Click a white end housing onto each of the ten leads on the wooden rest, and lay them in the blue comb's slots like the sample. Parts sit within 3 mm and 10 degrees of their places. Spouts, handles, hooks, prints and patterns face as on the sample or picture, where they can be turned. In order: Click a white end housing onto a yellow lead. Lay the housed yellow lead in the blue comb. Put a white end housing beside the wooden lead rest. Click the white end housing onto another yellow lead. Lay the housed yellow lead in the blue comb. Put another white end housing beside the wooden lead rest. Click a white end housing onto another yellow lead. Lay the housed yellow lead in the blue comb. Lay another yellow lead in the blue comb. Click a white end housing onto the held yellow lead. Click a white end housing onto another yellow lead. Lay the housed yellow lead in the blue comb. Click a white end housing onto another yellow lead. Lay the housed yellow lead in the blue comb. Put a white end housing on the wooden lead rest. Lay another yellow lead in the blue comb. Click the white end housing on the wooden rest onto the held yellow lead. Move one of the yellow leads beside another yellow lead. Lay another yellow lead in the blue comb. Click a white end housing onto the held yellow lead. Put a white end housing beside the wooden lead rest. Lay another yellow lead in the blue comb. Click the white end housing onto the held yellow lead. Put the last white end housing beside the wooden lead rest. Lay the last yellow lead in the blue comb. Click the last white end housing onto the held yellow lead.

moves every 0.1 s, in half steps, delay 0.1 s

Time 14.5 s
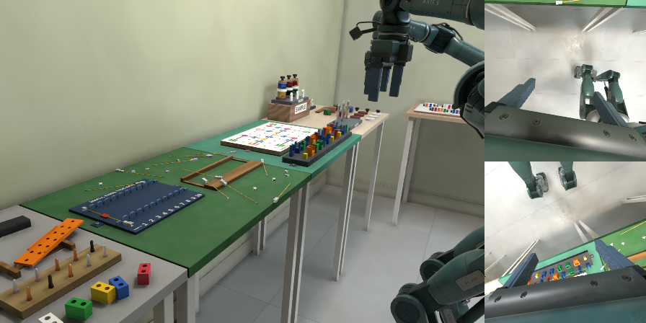C517 R610540580500600500434500425110e673496620 L586531489499600500567500575110e621489425

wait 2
L498506500500506500500
L496512498502512498500
L494522498502520496500
L494530500504530494500
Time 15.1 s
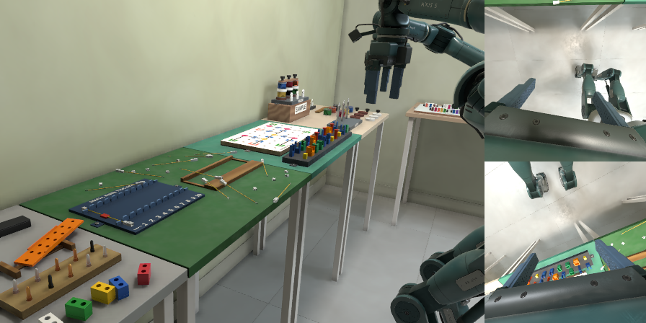C517 R610540580500600500434500425110e673496620 L585533489501600501572499569110e619492424

L492538501504540494500
L492546505506548494500
L493554510508556495500
L495558516508564495500e460560499
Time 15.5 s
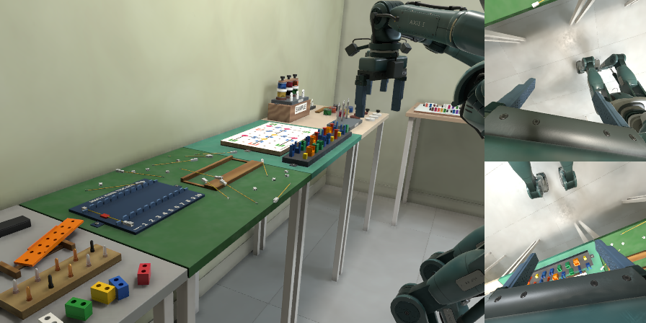C517 R610540580500600500434500425110e673496620 L583544490507600505593492535110e613502422

L498562524508572497500e454568504
L501566534510580497500e449574510
L507568543512586497500e446574520
L512566551512592499500e444572530
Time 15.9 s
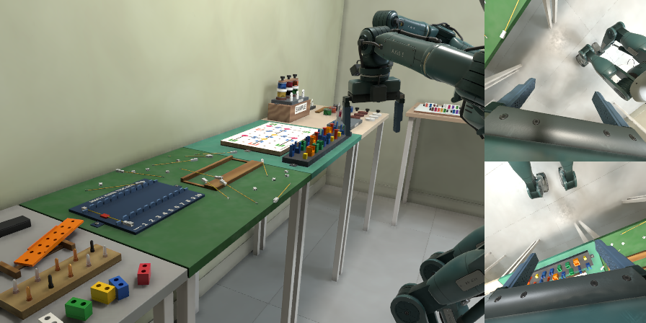C517 R610540580500600500434500425110e673496620 L583558498513599507596489476110e602517424

L516564557512598501500
L521560562512602503500
Re500498500 L525554564512602505500e448556556
L529548566513602507500e451544560
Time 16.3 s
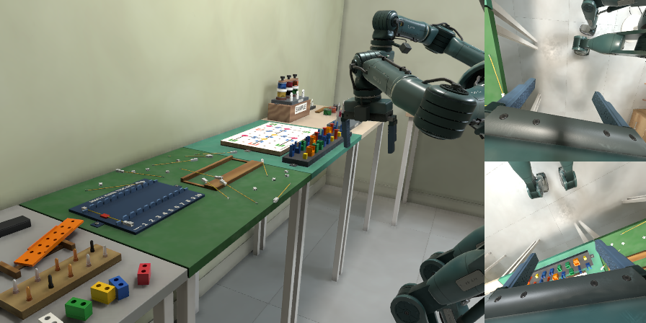C517 R610540580500600500434500425110e673496620 L587570509515599504562494422110e590531435

L531540569511602509500e451538568
L535536565509600509500e456538571
L533530561509594511500e462528571
L532526553507588511500e469518566
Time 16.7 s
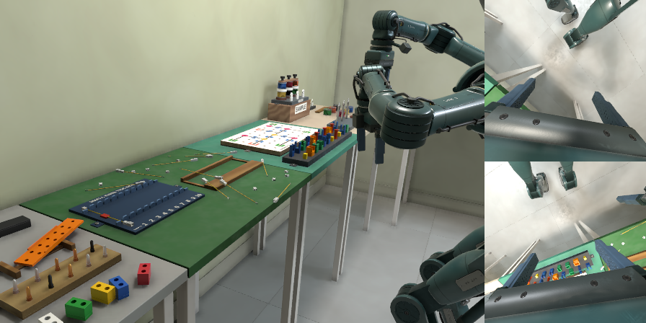C517 R610540580499600500434500425110e673496620 L594577523511599501494502400110e581539450

L531520546505580510500e473514564
L527514542503570510500e477510560
L523512534503562508500e484504553
L520510528501552508500e487502543
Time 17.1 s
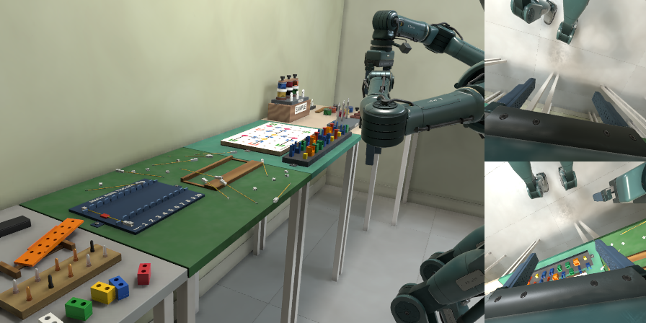C517 R610540580500600500434500425110e673496620 L600581533503600500440502420110e576541462

L517506519502538506500e491500533
L511504513502526504500e494498520
L506502506502514502500
hold
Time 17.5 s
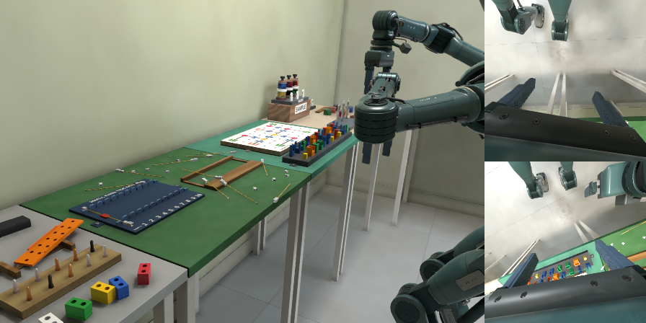C517 R610540580500600500434500425110e673496620 L602582536500600500427500431110e574541467

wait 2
B501501500
B502503500
B503506499
B505510499
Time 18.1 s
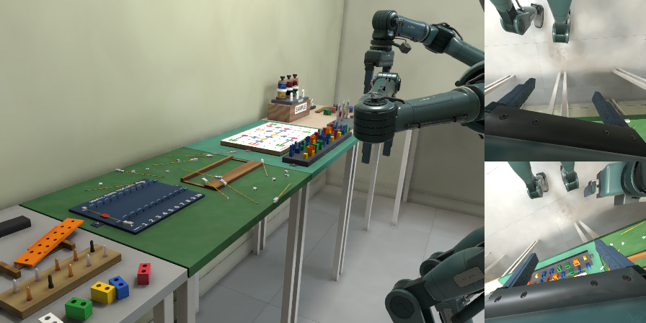C517 R609540580500600500434500425110e671496620 L601582535500600500428500431110e573541467

B507513499
B509516499
B510519499
B511522499
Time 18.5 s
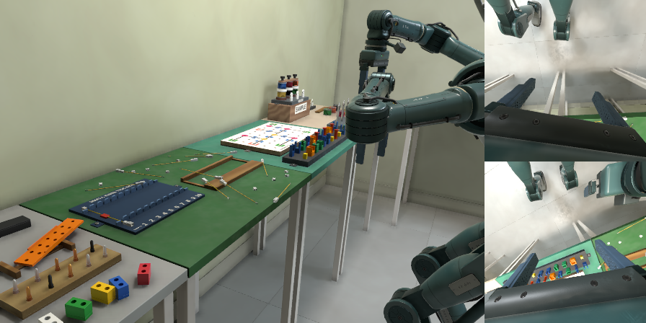C517 R602540578499600500433500425110e665496617 L594582533500600500427500431110e566541465

B512524498
B514526498
B516529498
B517532498
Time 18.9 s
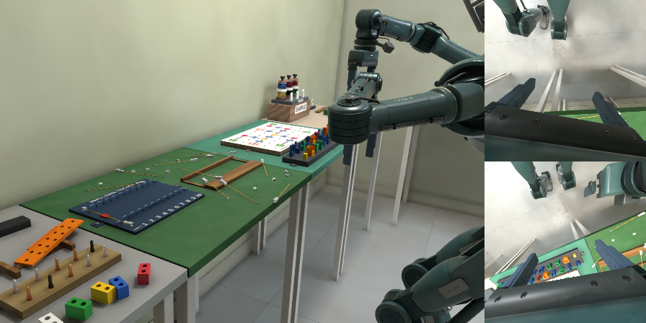C517 R592540574499600500433500426110e654496613 L584582530500600500427500431110e554541461

B517533497
B518534497
B520536497
B521538498
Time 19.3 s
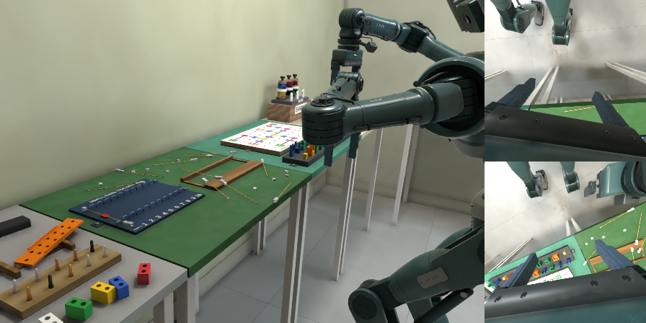C517 R575540569499600500432500426110e639496607 L567582524500600500427500432110e538541456

B521539498
B521540497
B521541497
B522541497
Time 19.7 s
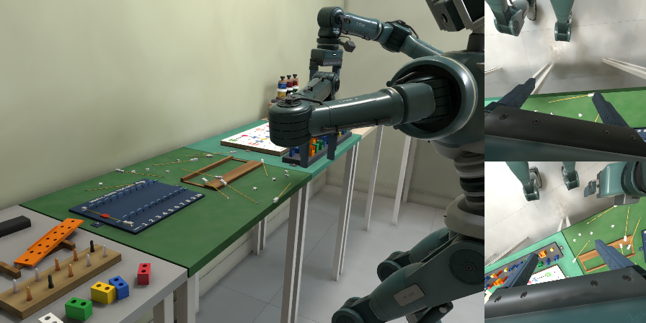C517 R558540563500600500432500427110e622496601 L549582519500600500426500433110e519541451

B522540497
B522541497
B521540497
B521540497
